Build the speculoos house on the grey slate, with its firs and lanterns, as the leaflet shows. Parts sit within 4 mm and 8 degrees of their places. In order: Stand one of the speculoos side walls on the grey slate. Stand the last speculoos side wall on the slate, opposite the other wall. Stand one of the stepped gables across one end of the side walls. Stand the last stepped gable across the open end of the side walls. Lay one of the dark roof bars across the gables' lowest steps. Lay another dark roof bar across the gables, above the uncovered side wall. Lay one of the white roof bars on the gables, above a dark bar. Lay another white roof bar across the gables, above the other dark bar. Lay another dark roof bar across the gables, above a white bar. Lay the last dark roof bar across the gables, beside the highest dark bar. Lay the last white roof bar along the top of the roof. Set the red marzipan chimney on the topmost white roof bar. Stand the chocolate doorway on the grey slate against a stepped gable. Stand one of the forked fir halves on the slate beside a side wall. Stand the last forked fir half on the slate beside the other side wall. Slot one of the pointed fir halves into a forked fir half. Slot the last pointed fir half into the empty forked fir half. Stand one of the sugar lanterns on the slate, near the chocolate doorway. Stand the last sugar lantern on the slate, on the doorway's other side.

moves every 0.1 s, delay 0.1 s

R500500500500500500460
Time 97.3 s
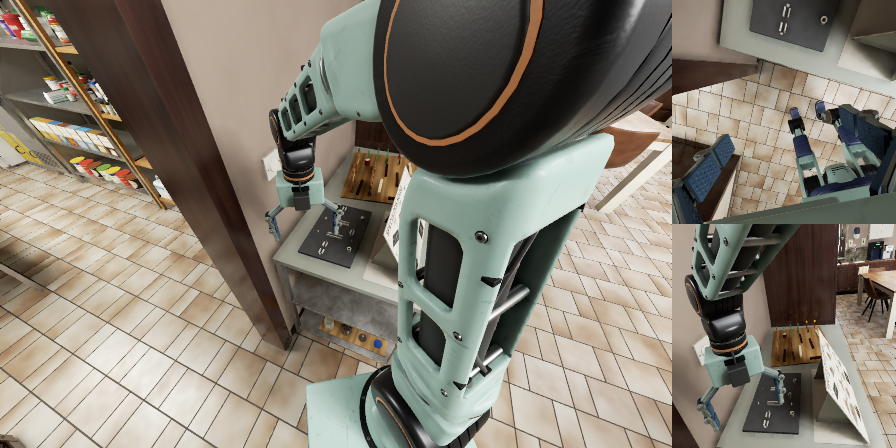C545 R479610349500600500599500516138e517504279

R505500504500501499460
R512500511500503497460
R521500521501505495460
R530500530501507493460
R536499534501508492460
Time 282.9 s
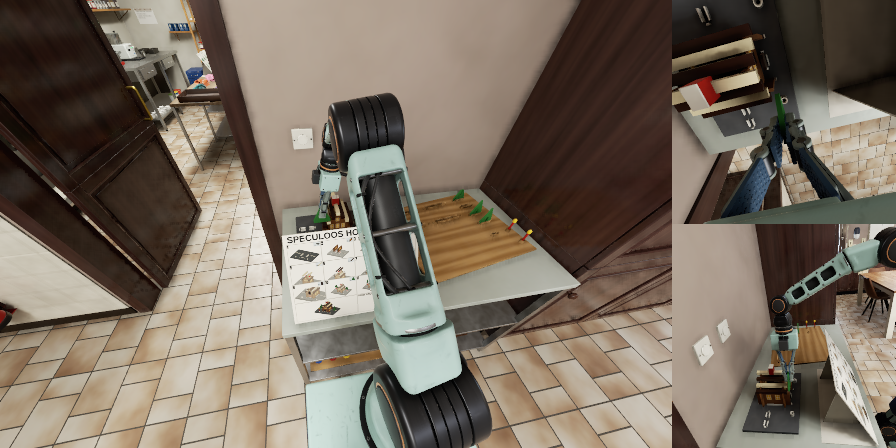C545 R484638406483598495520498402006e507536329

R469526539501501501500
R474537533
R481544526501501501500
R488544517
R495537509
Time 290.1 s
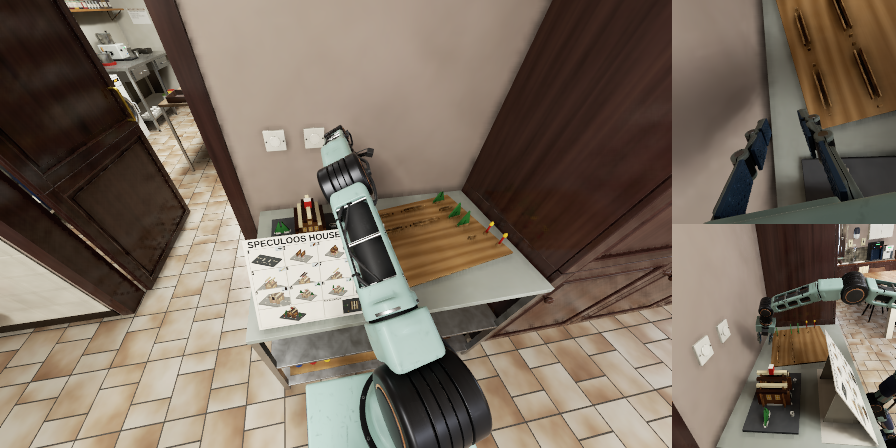C545 R527640454541585535530523408042e501564343

B500463501
B500462501
B500463500
B500462500
B501461500
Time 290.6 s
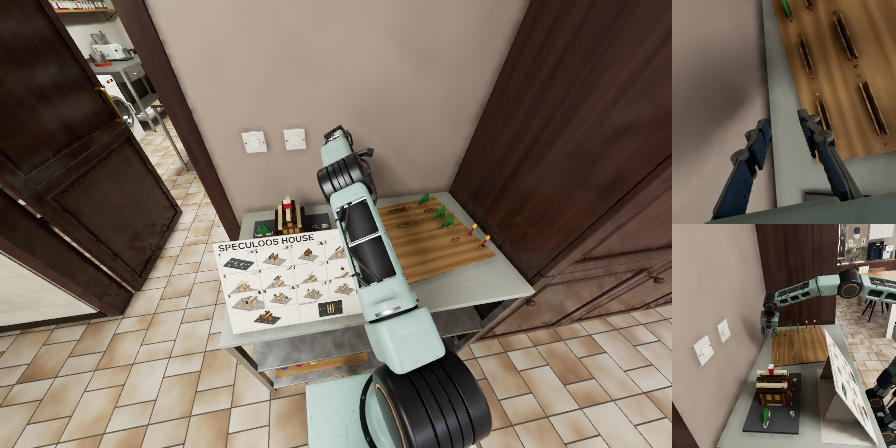C545 R527639454541585535530523408042e501564343

B501460500
B500459500
B500460500
B500461500
B500461500
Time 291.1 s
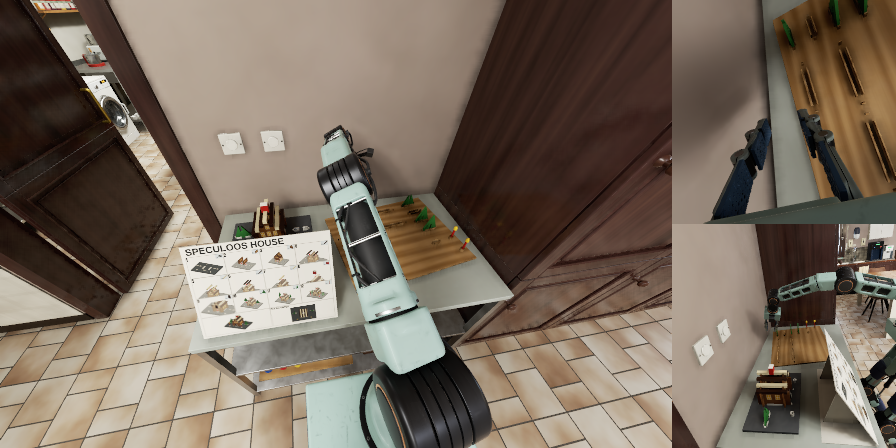C545 R527639454541585535530523408042e501564343

B500462500
B500462500
B501463500
B501464500
B500465500
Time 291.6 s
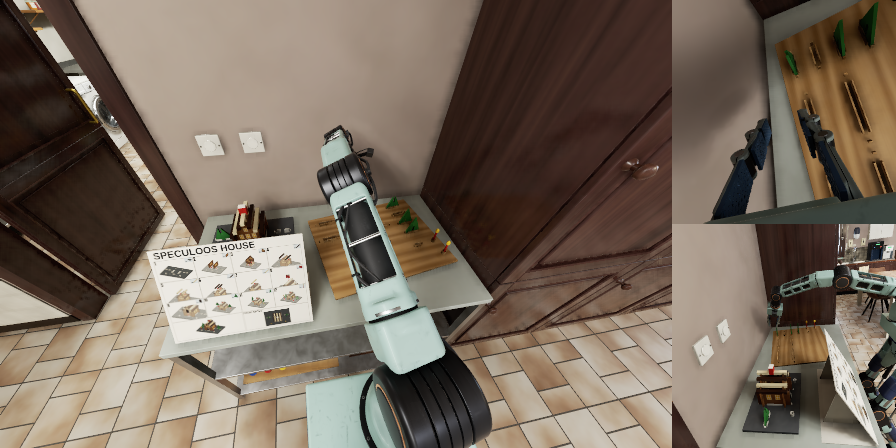C545 R527640454541585535530523408042e501564343

B500467501
B500468501
B500471500
B500472500
B500475500
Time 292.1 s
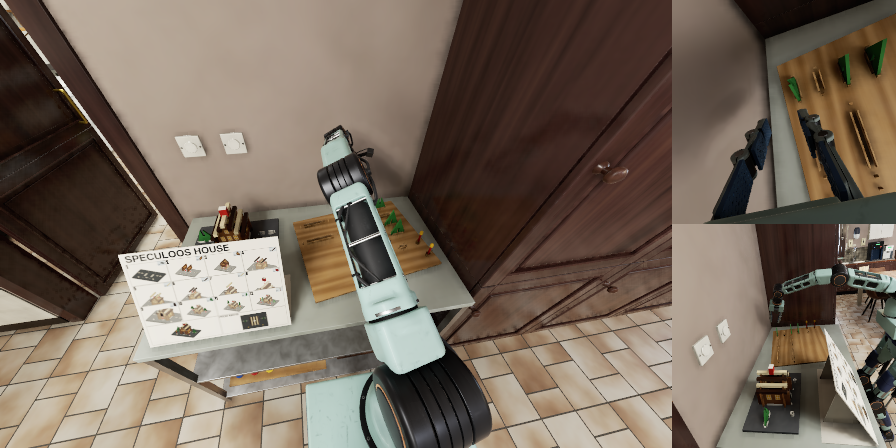C545 R527640454541585535530523408042e501564343

B500477500
B500479500
B500481500
B500483500
B501486500
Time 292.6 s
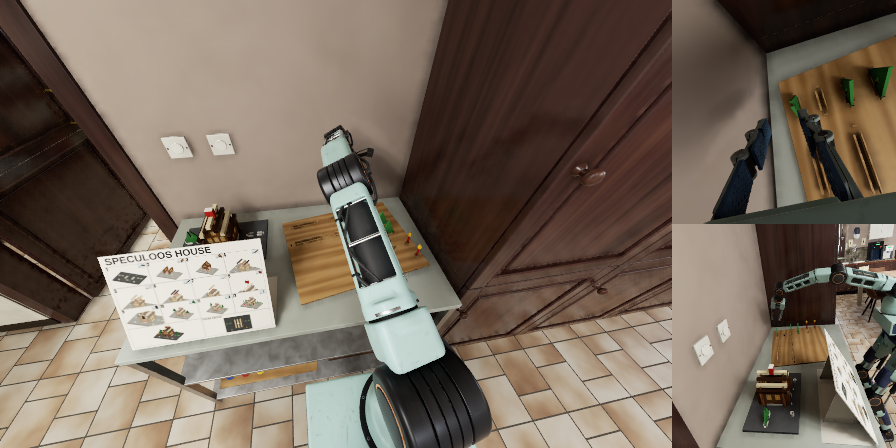C545 R527640454541585535530523408042e502564343

B501489500
B500492500
B499494500
hold
hold
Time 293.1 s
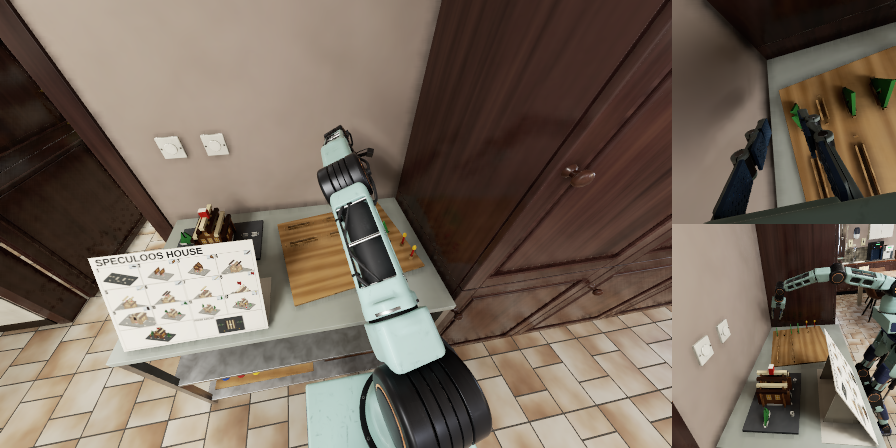C545 R527639454541585535530523408042e503564344

hold
hold
hold
R500501500
R500505500e500505500
R500513500e500513500
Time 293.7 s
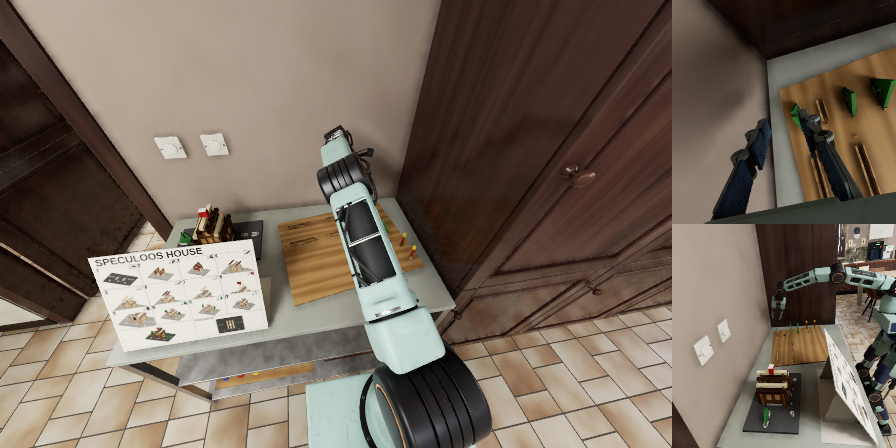C545 R527640454541585535530523408042e503564344

R500521500e500520500
R500524500e500522500
R500522500e500522500
R500516500e500519500
R500508500
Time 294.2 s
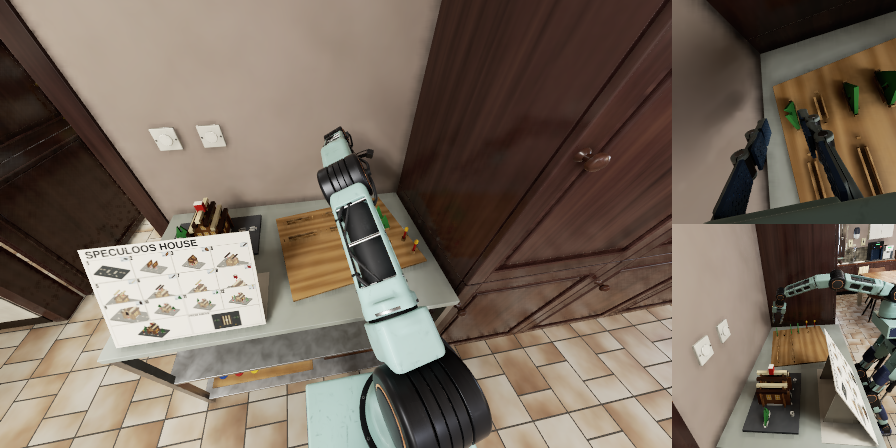C545 R527640454541585535530523408042e503565344

hold
hold
hold
hold
R501507499499500500500
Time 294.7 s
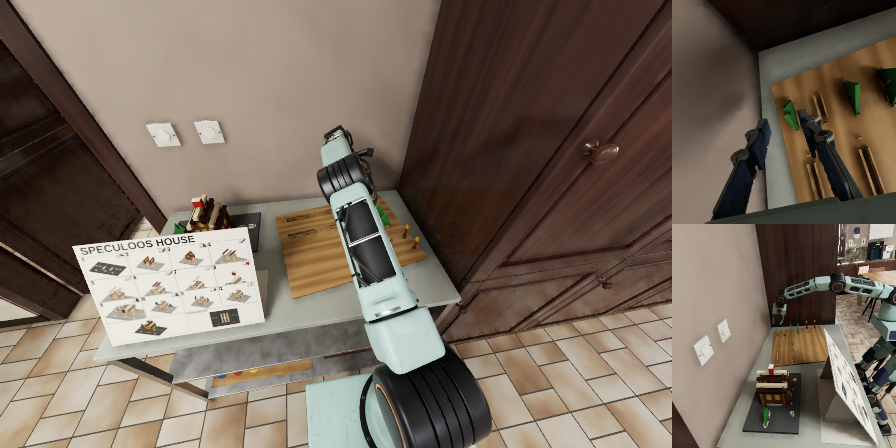C545 R527640454541585535530523408042e503564344

R501513498
R502515499498500499500
R503512500
R503509501499500500500
R502506501499500500500
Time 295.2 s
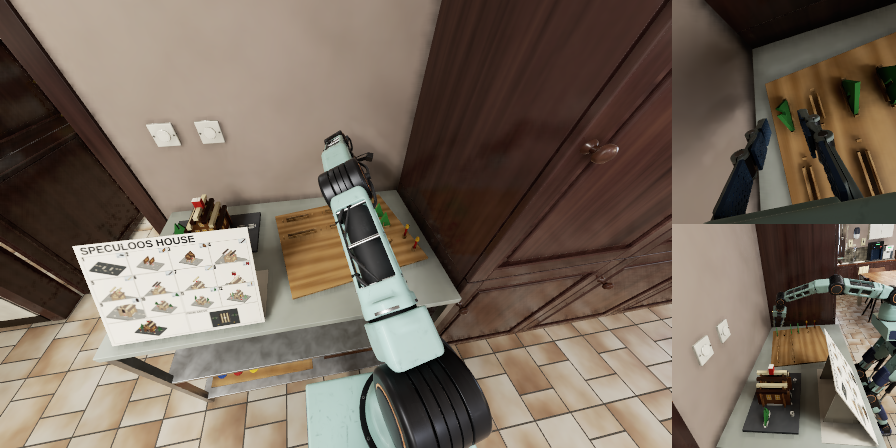C545 R528645454541585533531521407042e503568345

R501502501
hold
hold
hold
R503505503
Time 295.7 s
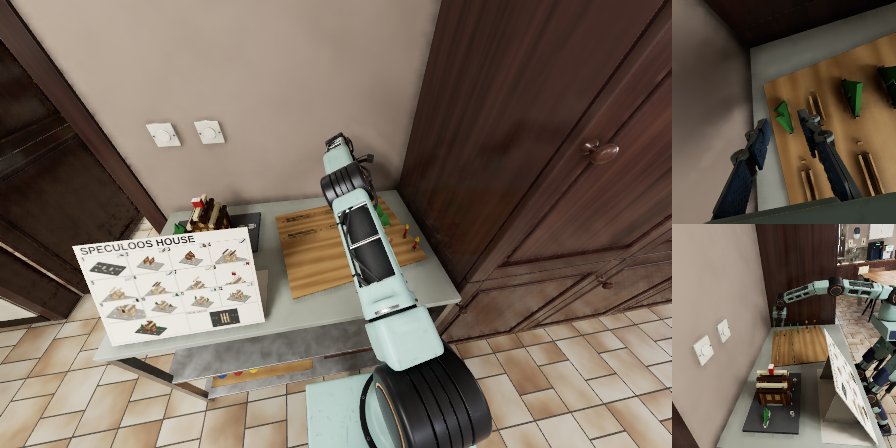C545 R529647454541585532531520407042e504570346

R506511505
R508517506
R508517507501499500500
R508517507
R507514506
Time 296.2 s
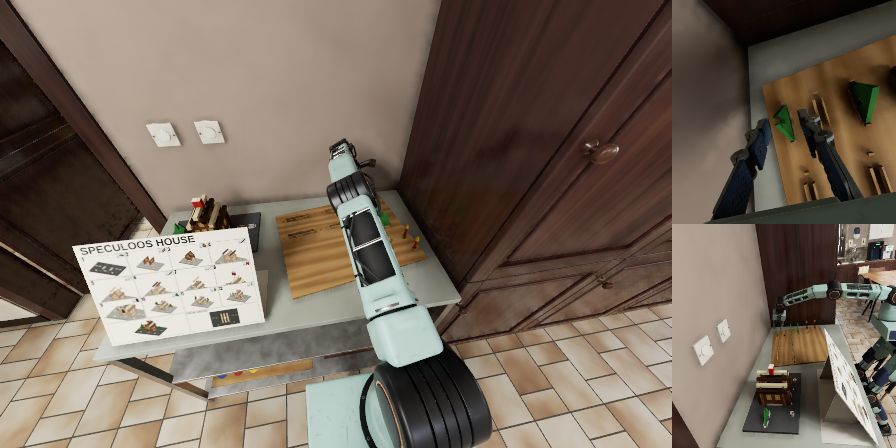C545 R532654457541585532531520407042e507576348

R505510505
R503507503
hold
hold
hold
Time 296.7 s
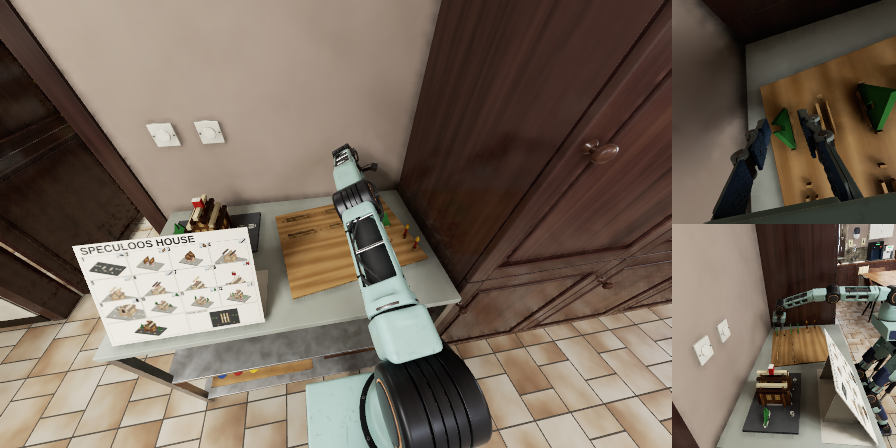C545 R534658459541585533531520407042e510583349

R500500500500500500460
R500500500500500500460
R500500500500500500460
R500500500500500500466
hold
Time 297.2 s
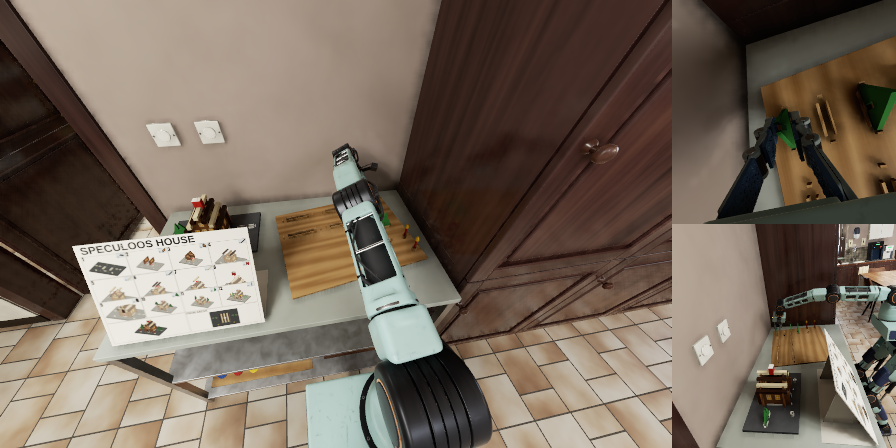C545 R534658459541585533531521407014e510583349

hold
hold
hold
hold
hold
R500491500
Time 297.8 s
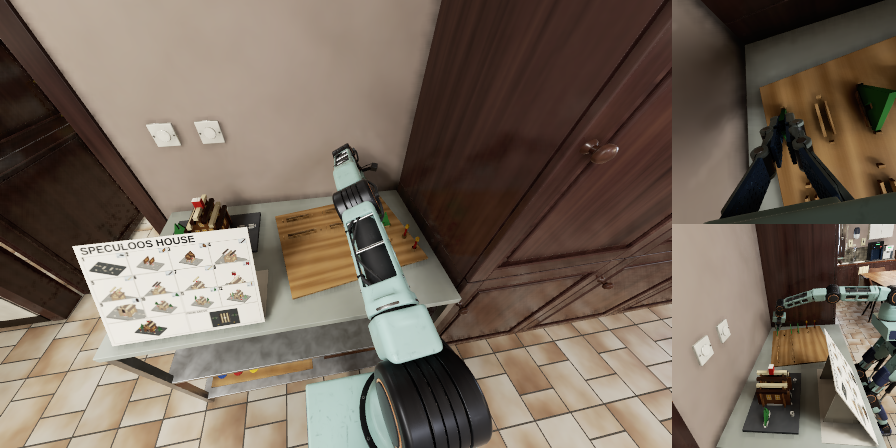C545 R534658458541585532531520407006e510583349

R500484498501499500500
R495484496500494500500
R489491493499488500500
R485494493499484499500
R484495493499483499500
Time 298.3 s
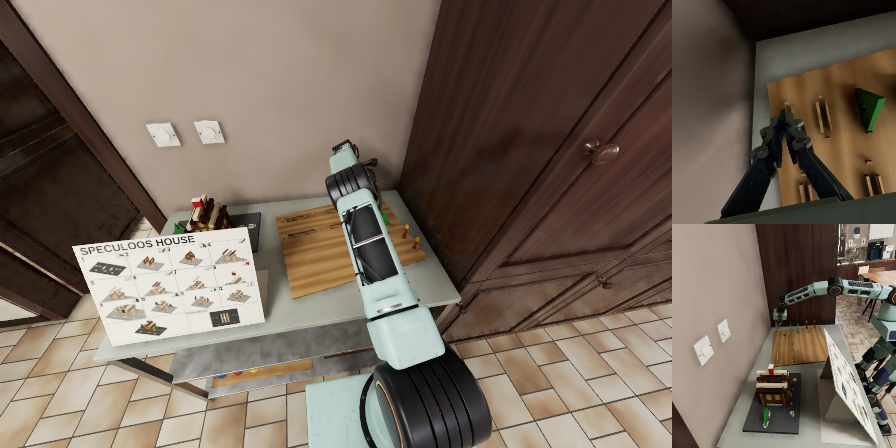C545 R531652457537585537543520412006e507571346

R483497493498482499500
R482498493498482500500
R482497493499482500500
R483497493499482499500
R483498493498482499500
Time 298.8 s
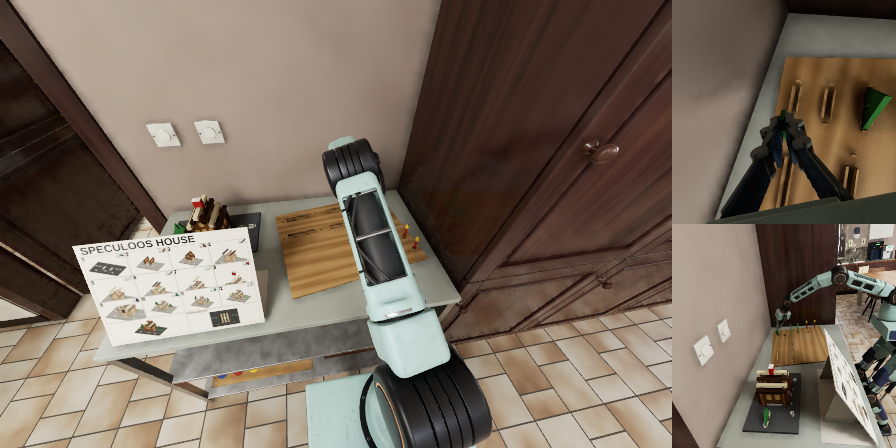C545 R522650453524585546570518431006e505555341

R483498494498482500500
R484498494499482500500
R483498493500482499500
R483498493499482499500
R483497493499482499500
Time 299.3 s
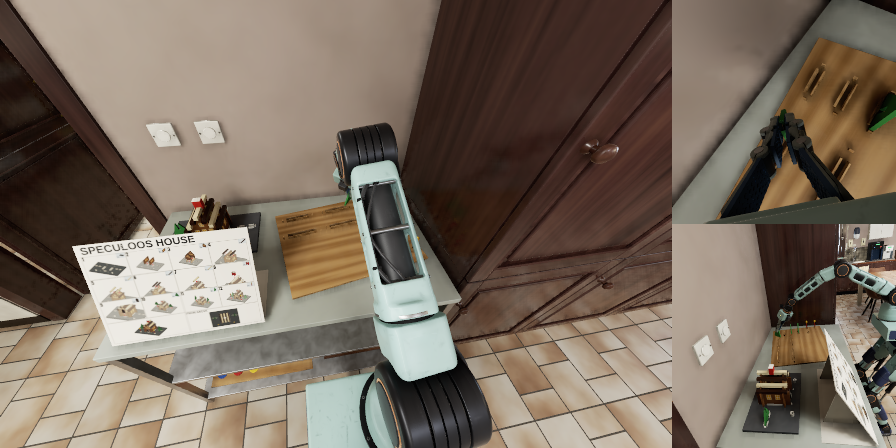C545 R512649449509586551590515459006e511547337

R483497494499482499500
R483498493499481499500
R483498494500481500500
R484498493500482500500
R483498493500482499500
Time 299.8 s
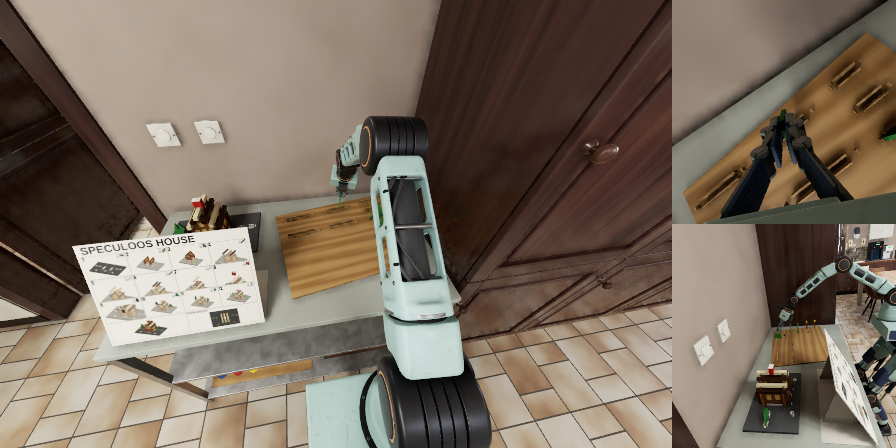C545 R503648446493586550599513492006e520542336

R482498493500482499500
R483498493500482499500
R484498493500482499500
R483498493500482499500
R483498494500482500500
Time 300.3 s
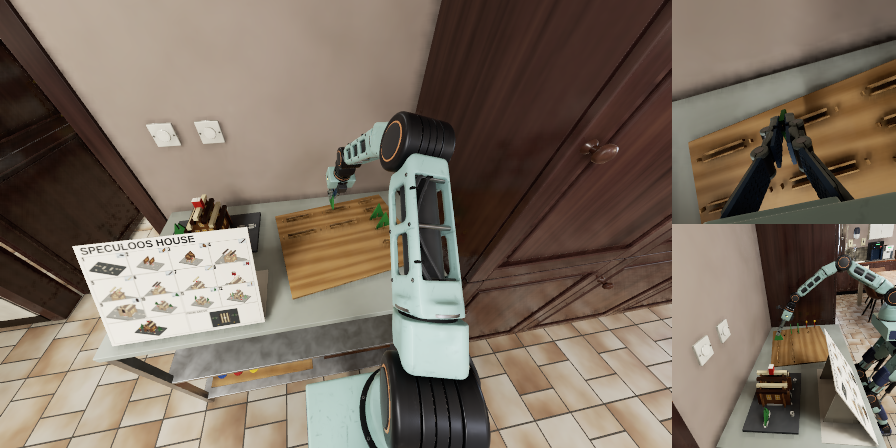C545 R494646442479586546596510525006e530542336

R483498494500482500500
R484498493500482499500
R484498493501482499500
R485498494501484500500
R488499495500487500500
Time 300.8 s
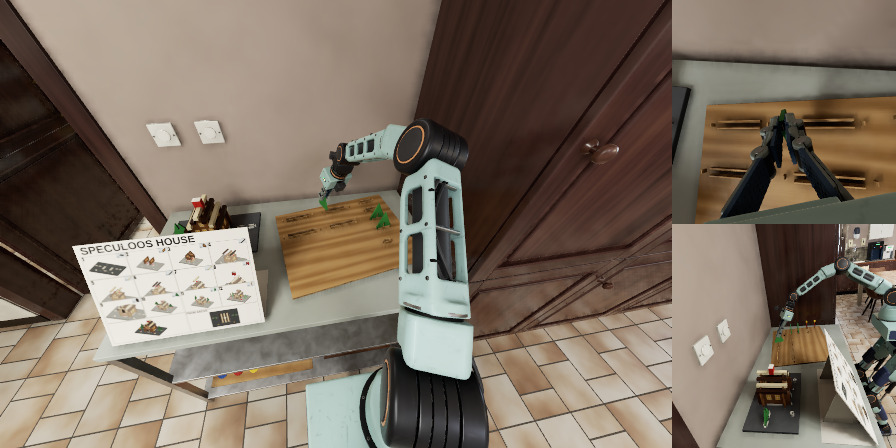C545 R485645438466586537582508556006e538546338

R492499497500492500500
R496499498500496500500
hold
hold
hold
B500503500
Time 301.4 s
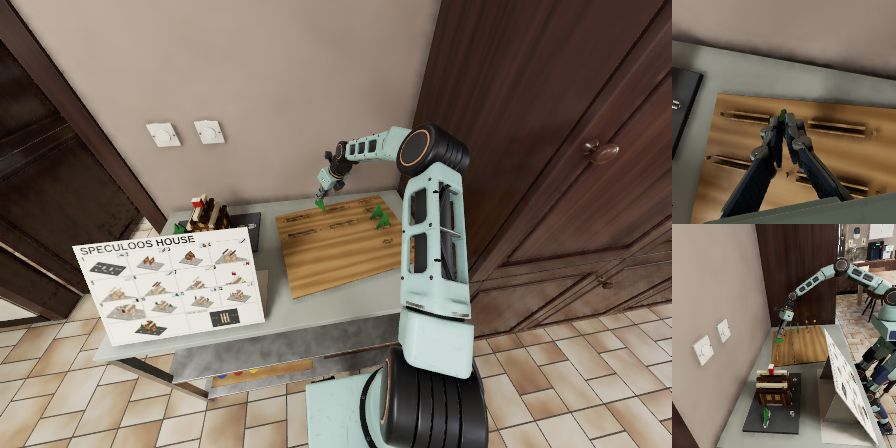C545 R482645437462586533576508564006e540549339

B500508500
B500514500
B499519500
B499524500
R499500500 B499527500
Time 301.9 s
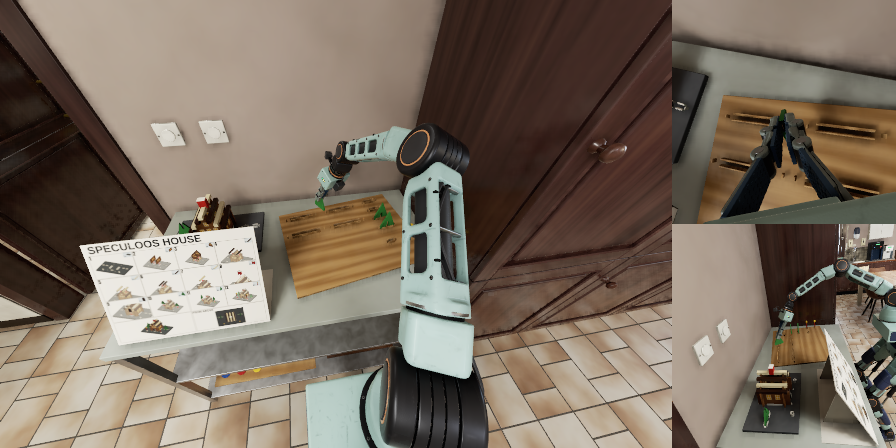C545 R482645437462586533576509564006e540549339

B499530500
B499534500
B499535500
B499536500
B499536499
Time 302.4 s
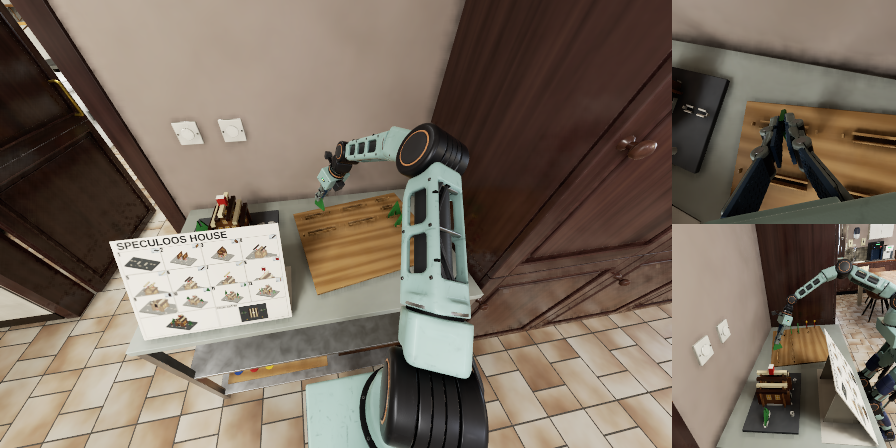C545 R482645437462586533576508564006e540549340

B499535499
B499533500
B499531500
B500528500
B500524500
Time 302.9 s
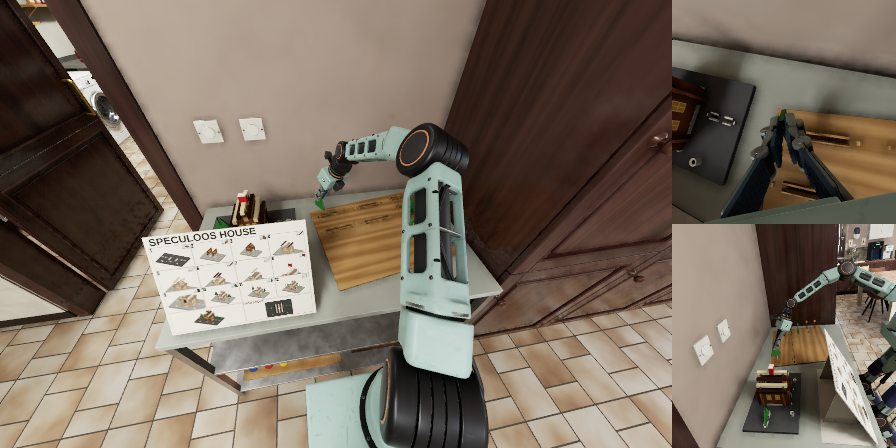C545 R482645437462586533576508564006e540549340

B499518500
B499514500
B500508500
hold
hold
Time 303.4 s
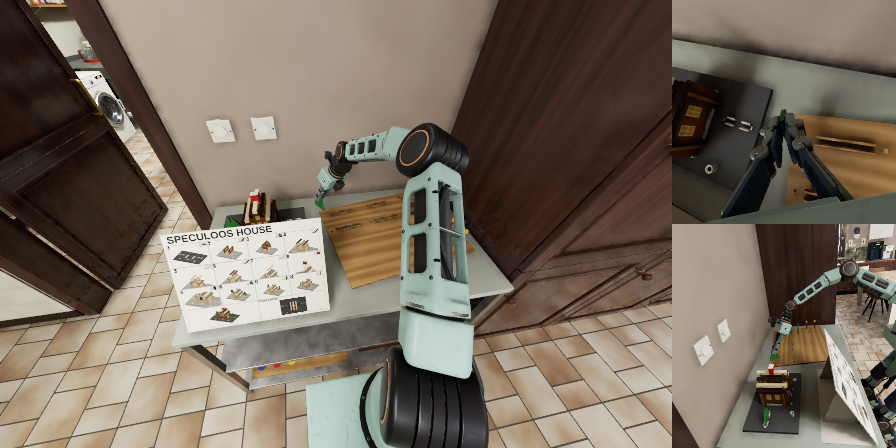C545 R482645437463587533576508564006e540549340

hold
hold
R499500500500499500500
R496500499500496500500
R493501497500492500500
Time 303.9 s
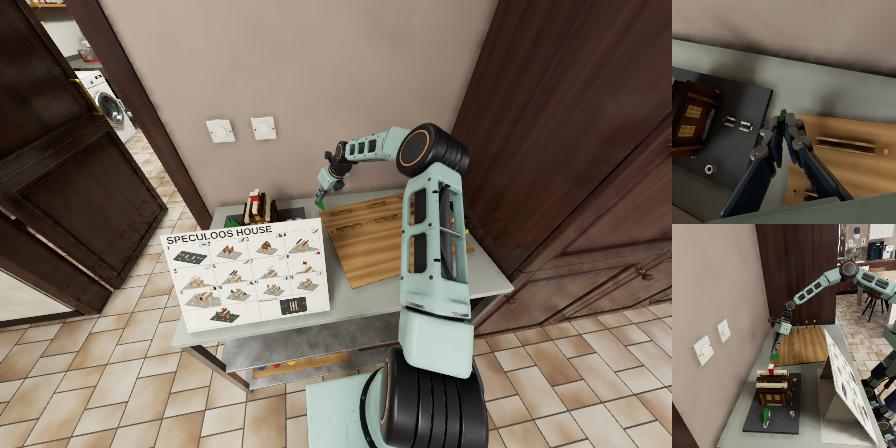C545 R481645437462586533576508565006e540549340

R488501495501487499500
R484501494501484499500
R482501494501482500500
R482502494501481500500
R482502494502481500500
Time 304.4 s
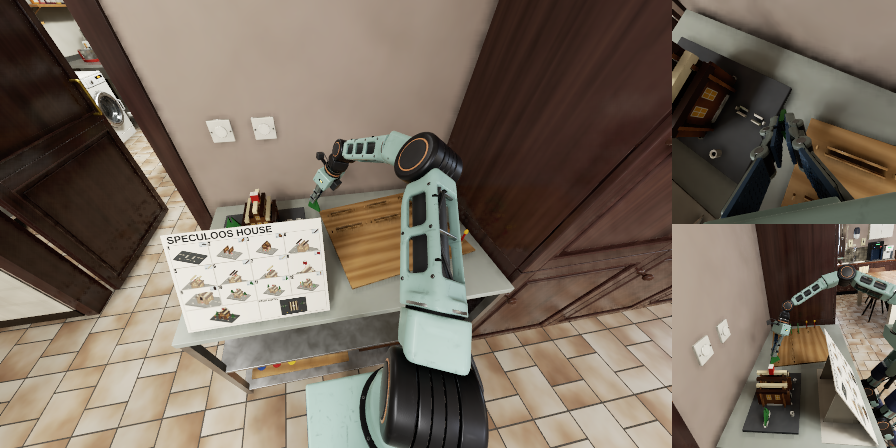C545 R475645434456587524558507582006e540555343

R481501493502481500500
R482501493501481500500
R482502493501481500500
R482503493501481500500
R482502494502481500500
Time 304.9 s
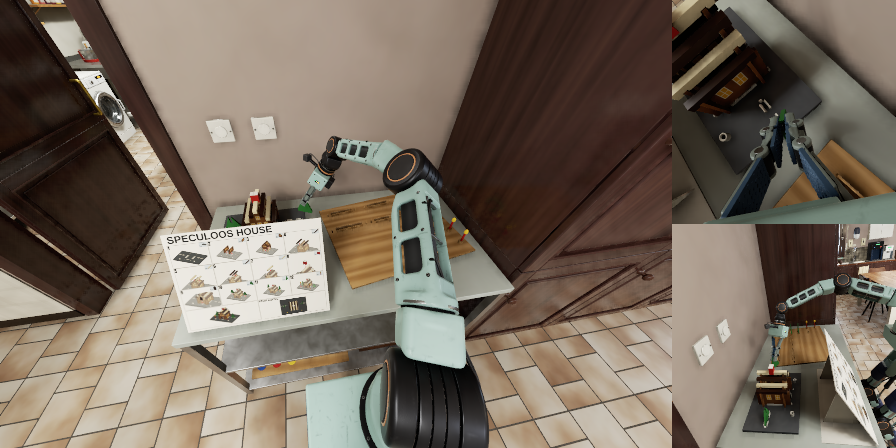C545 R465646431450586509525504597006e536565347

R481503494502481500500
R482504493501482500500
R485505494501484500500
R488505496501487500500
R492506497501492500500
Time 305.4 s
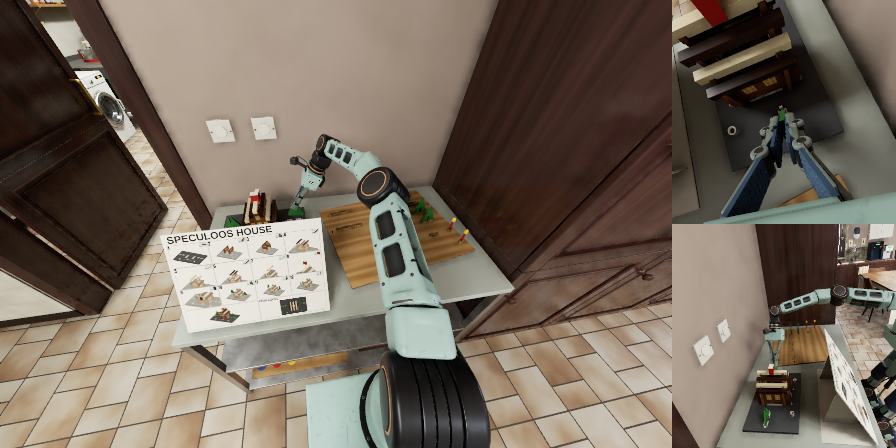C545 R456648427449586494491502600006e523577350

R495506498500496500500
R499503500500498500500
hold
hold
hold
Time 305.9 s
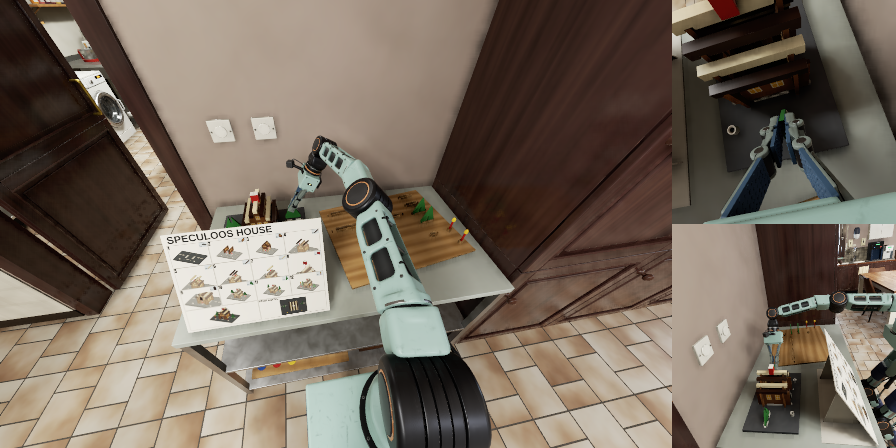C545 R453650426450586490482501598006e516583350

hold
R500506500
R500511500501500499500
R500512500
R500509500
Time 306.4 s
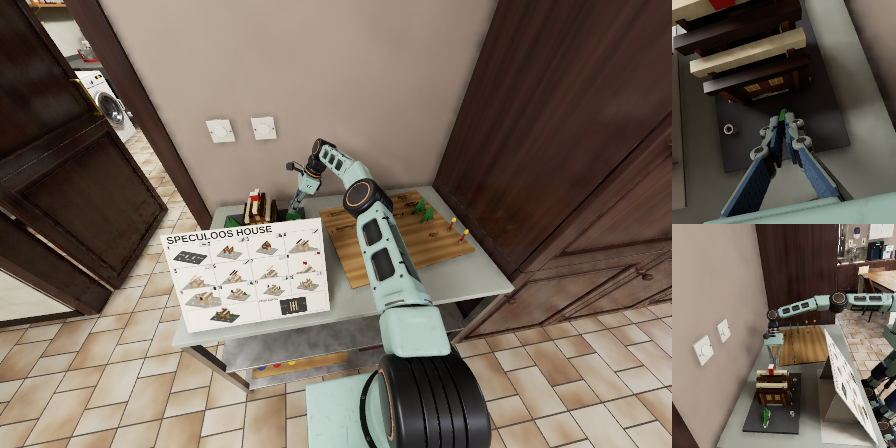C545 R453653426451586490482501598006e517584350

R500509500
R500508500
R500505500
hold
hold
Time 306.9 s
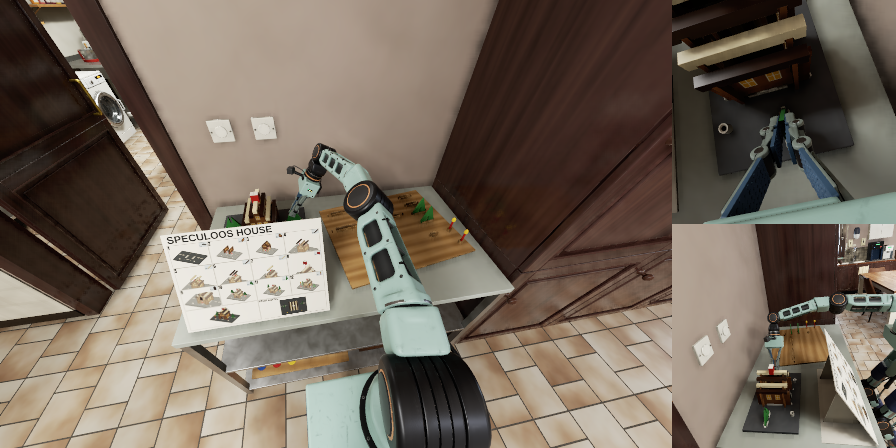C545 R453656426451586491482500598006e517585351

R500501500500500500515
hold
hold
hold
hold
hold
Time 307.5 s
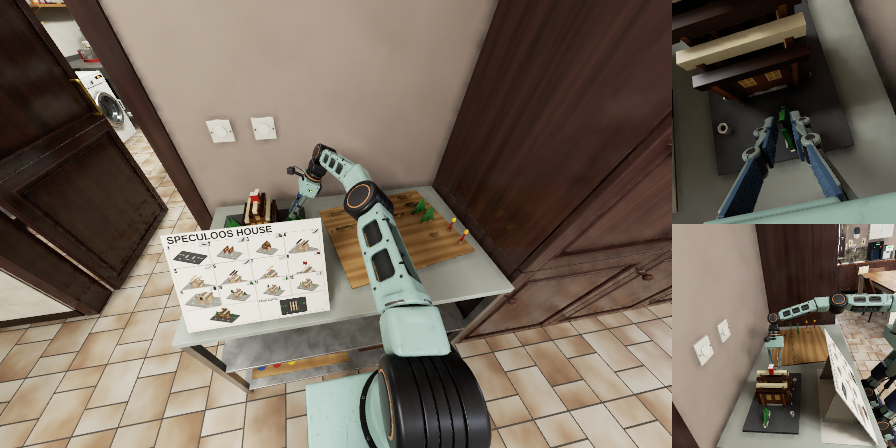C545 R453657426451586491482500598021e517585351

R503494501
R508485502
R515478503500503500500
R521477502500509500500
R526482501500514500500
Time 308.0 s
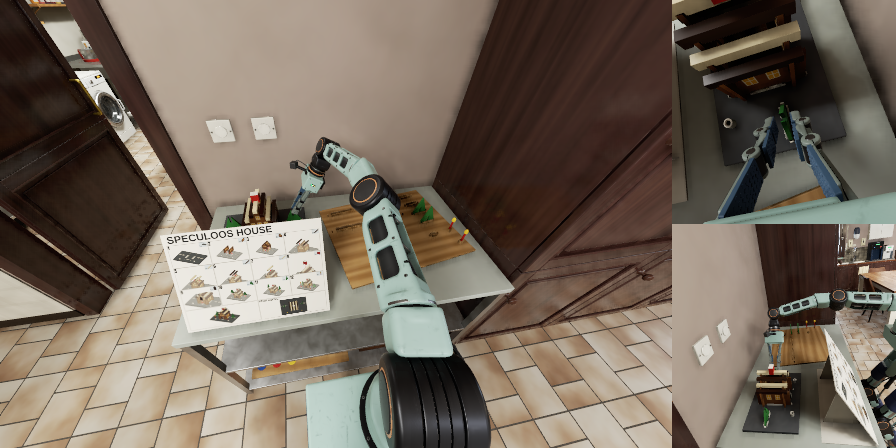C545 R458650427451587493486500599021e521581351

R527489500500517500500
R526496499500518500506
R528498499499519500500e534473487
R528498500499519501500
R527499501500519500500
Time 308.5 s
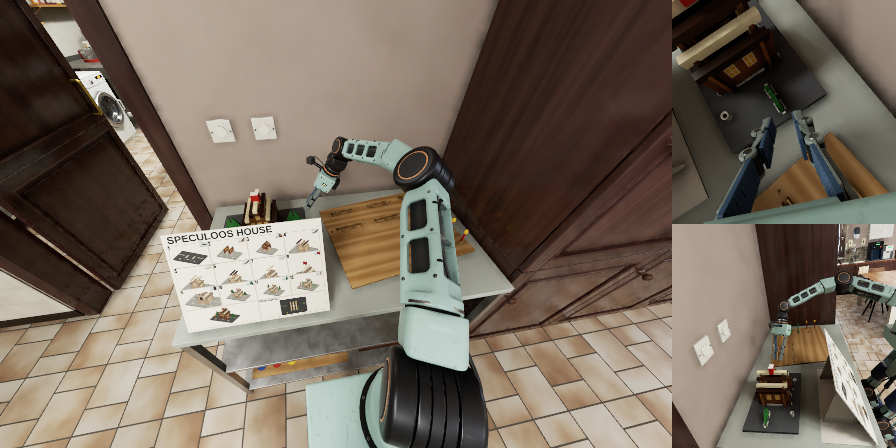C545 R472646427451587509519501598027e542563345

R527498500500519500500
R528498499500519500500
R528498500500519500500
R528498500500519500500
R528498500499519499500
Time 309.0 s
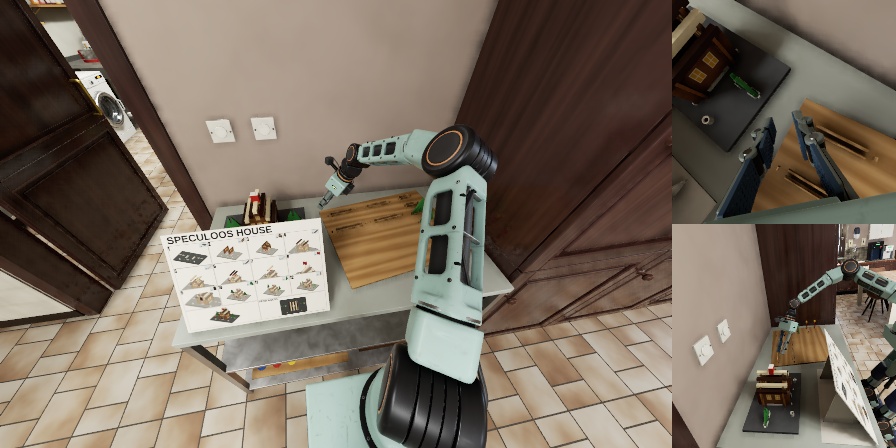C545 R487645427457586526553500585027e551549337

R528498500499519499500
R527498500500519500500
R529499499500519500500
R529498499500519500500
R527498500500519500500
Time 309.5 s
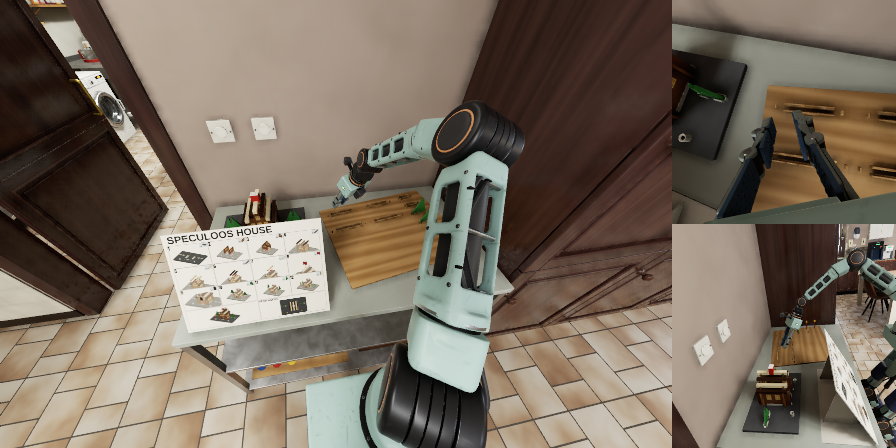C545 R503644427469587540580501560027e550538330

R528498500500519499500
R529498500499519499500
R529498499499520500500
R529498499500519500500
R530498499500519499500
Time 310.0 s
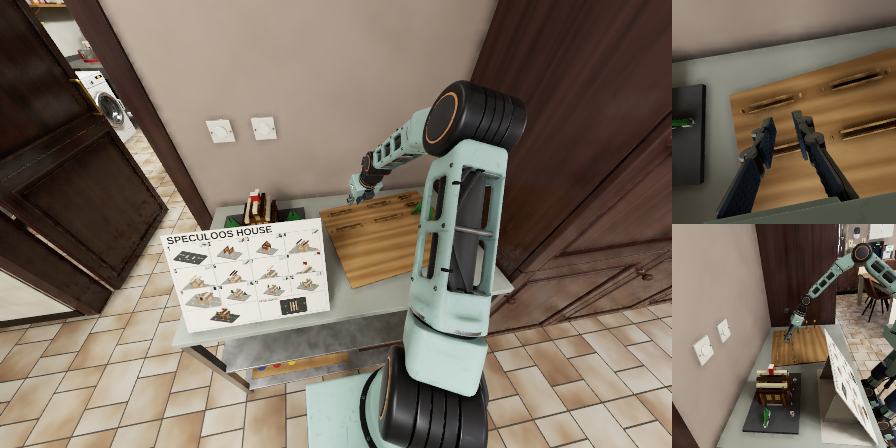C545 R519643427485587547596501528027e542530325

R529498500500519499500
R529499500500519499500
R530499499499519499500
R530498499499520500500
R530498500500520500500
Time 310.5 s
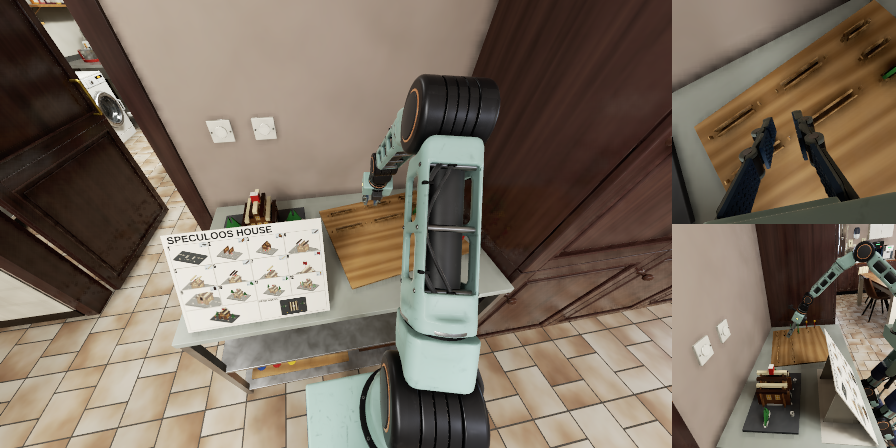C545 R535642427503587549600501492027e532527323

R529498499500519499500
R530499499500519499500
R530499499500519499500
R530499499500519499500
R531498499500520499500
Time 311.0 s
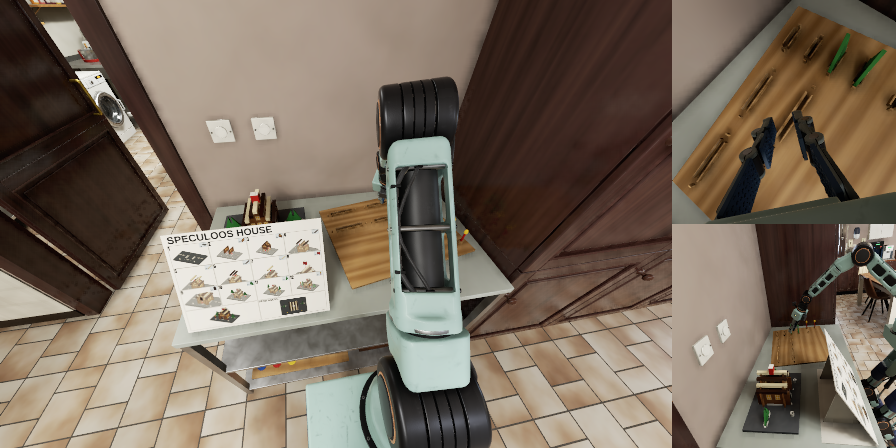C545 R551642426521587545590500457027e523528325

R532498499500520500500
R531498499500519500500
R531499499500519499500
R531498499500519499500
R530499499500519500500
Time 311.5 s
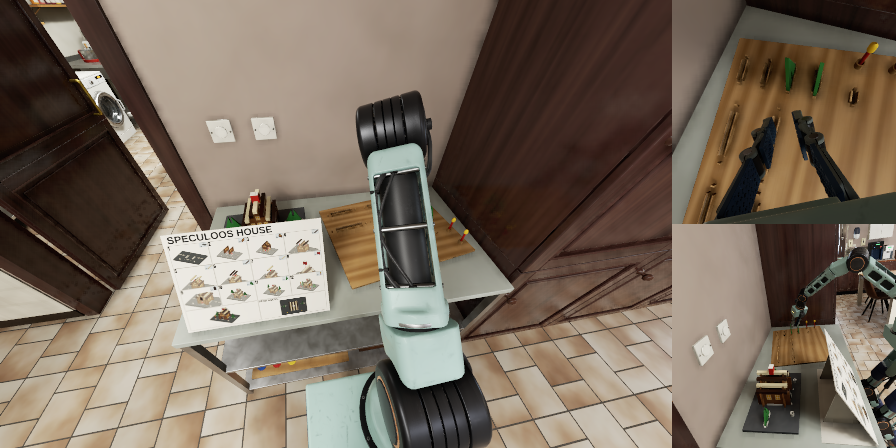C545 R568641426536587534569500427027e518534330

R532499498500520500500
R532500499500519499500
R530500499500517499500
R528502499500515500500
R522504500500511500500
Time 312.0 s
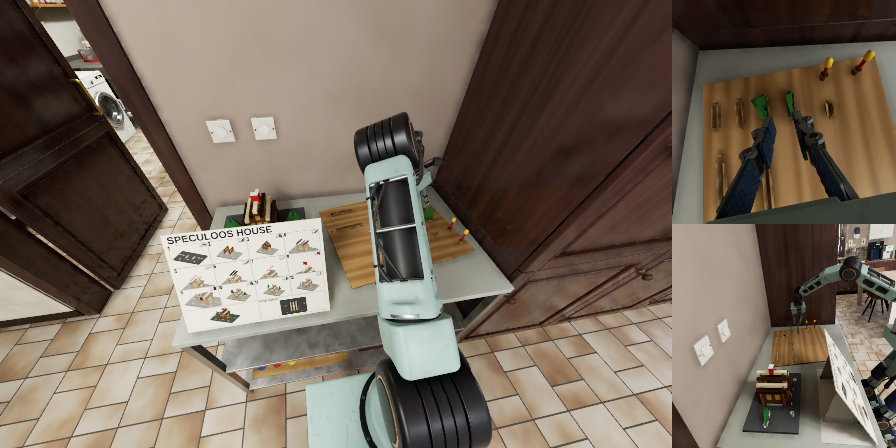C545 R585640425545587519540500408027e519544337

R514505501500507500500
R506504501
R502502500
hold
hold
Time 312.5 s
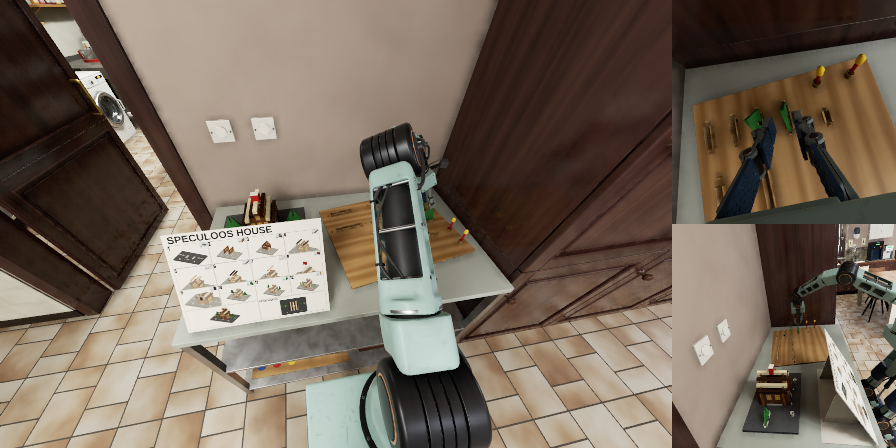C545 R590642425547587515531500405027e523549340

hold
R505506502500500499500
R510512504
R512517504
R511517503
R508514503500499500500
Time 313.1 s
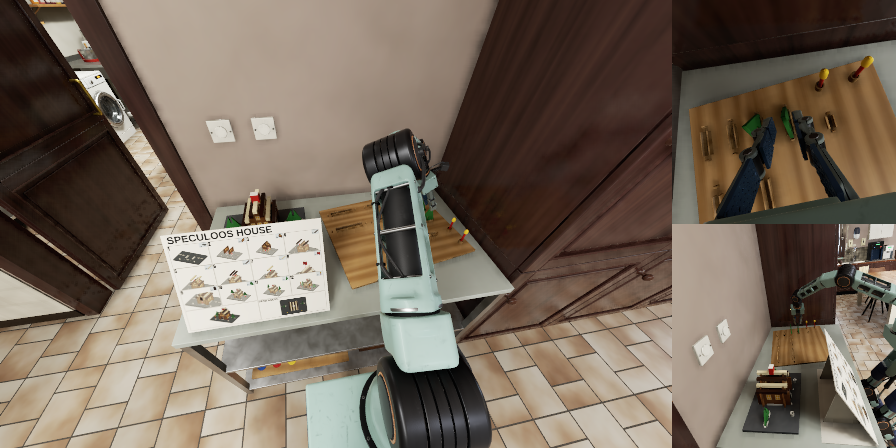C545 R594646426547587515531499405027e525553342

R505509502
R502504501
R500501500
hold
R500499500500500500473
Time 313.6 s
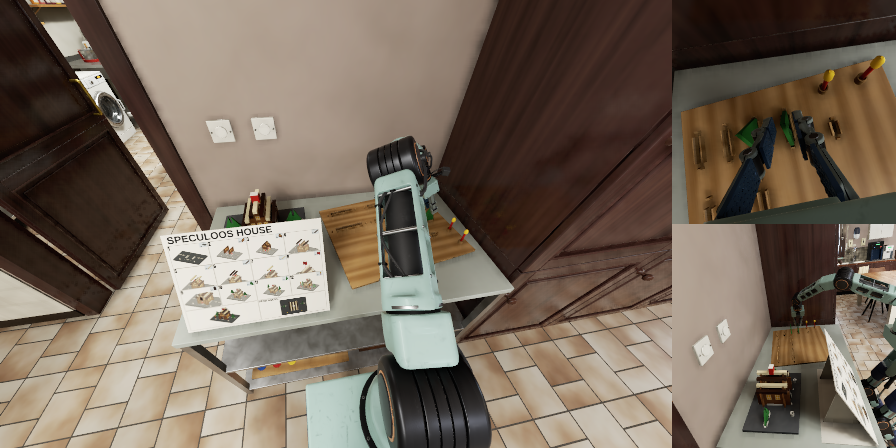C545 R596651427547587515532499405027e527556344

hold
R500500500
hold
hold
hold
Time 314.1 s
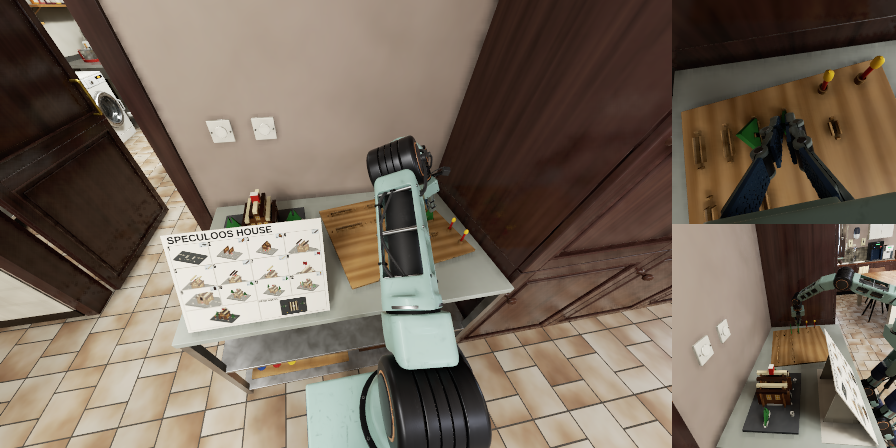C545 R596651427547587515532499405007e527556344

hold
hold
R500492500
R497484500500499500500
R482481500500495500500
R465486500500490500500
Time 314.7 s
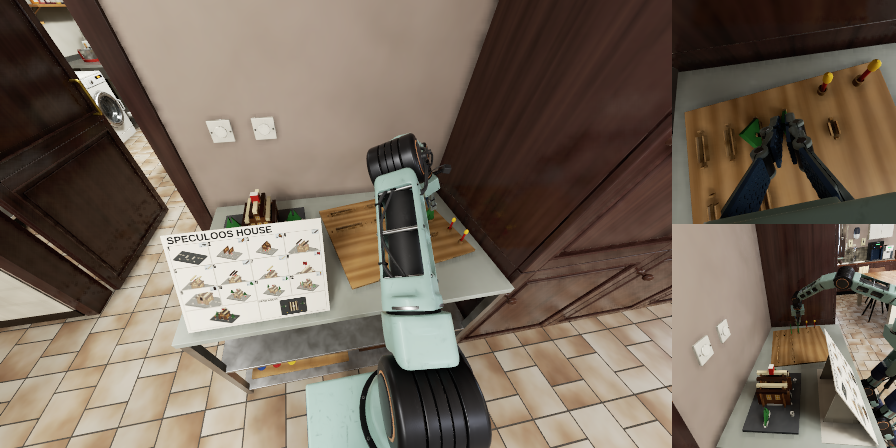C545 R596647427547587516533499405006e526554343

R453489499500487499500
R449492499500486500500
R447493499499486500500
R448494499499485500500
R448494499500485500500
